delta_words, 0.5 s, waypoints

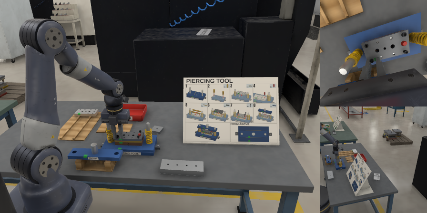R -207 572 918, -1 100 0, 99 1 -11, 16. Base. Camera 650, -2 43 90, 100 4 0

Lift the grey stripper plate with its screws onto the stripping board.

R left 8 away 17 tipright 1 open 4 B500499499
